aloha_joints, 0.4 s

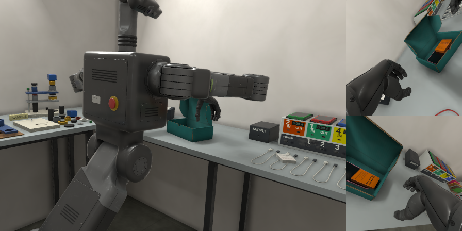R joints 88 21 -87 111 51 -103 103, 455 -33 140, 1 0 -100, 95 -31 0, 74, tips 15 2 124, 21 91 126, 5 91 125, -12 91 122, -27 93 108. L joints 52 70 -36 92 94 -62 -21, 517 384 175, 14 -10 -98, -81 55 -17, 32, tips 15 -23 125, 21 -70 126, 3 -70 125, -13 -70 122, -27 -72 109. Torso joints 307. Base. Camera -603 -760 395, 74 65 -19, 67 -74 5
[0.909, 1.218, -0.628, 1.612, 1.634, -1.083, -0.375, 0.33, 0.015, -0.023, 0.125, 0.021, -0.070, 0.126, 0.003, -0.070, 0.125, -0.013, -0.070, 0.122, -0.027, -0.072, 0.109, 1.542, 0.363, -1.516, 1.945, 0.899, -1.798, 1.801, 0.77, 0.015, 0.002, 0.124, 0.021, 0.091, 0.126, 0.005, 0.091, 0.125, -0.012, 0.091, 0.122, -0.027, 0.093, 0.108, 0.307, 0.000, 0.000, 0.000]

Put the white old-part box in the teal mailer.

[0.909, 1.218, -0.627, 1.611, 1.635, -1.083, -0.376, 0.34, 0.015, -0.023, 0.125, 0.021, -0.070, 0.126, 0.003, -0.070, 0.125, -0.013, -0.070, 0.122, -0.027, -0.073, 0.109, 1.542, 0.610, -1.493, 1.970, 0.903, -1.765, 1.735, 0.78, 0.015, 0.002, 0.124, 0.021, 0.091, 0.125, 0.005, 0.091, 0.125, -0.013, 0.091, 0.122, -0.027, 0.093, 0.108, 0.307, 0.000, 0.000, 0.000]
